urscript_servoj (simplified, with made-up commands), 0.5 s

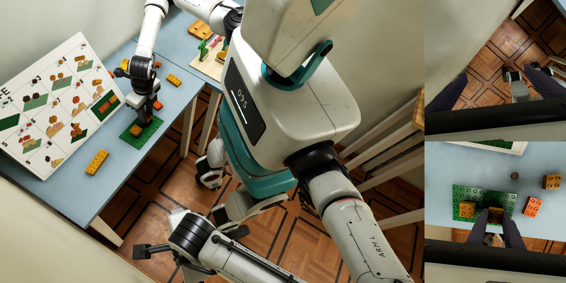R joints 73 65 -96 126 -109 77 -66, 337 -260 57, 0 0 -100, -77 -64 0, 30. L joints -30 130 31 126 116 -66 52, 355 261 235, 0 0 -100, 0 -100 0, 128. Torso joints 391. Base. Camera 412 307 927, -29 -40 -87, -93 33 16
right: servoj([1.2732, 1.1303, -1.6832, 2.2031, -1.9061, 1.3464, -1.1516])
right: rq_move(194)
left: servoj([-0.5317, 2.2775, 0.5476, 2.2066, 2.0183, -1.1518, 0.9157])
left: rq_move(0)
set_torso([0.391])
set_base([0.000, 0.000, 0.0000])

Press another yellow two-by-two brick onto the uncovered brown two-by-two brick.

right: servoj([1.2408, 1.1164, -1.6979, 2.1778, -1.9421, 1.3159, -1.1516])
right: rq_move(214)
left: servoj([-0.5342, 2.2796, 0.5489, 2.2041, 2.0194, -1.1516, 0.9150])
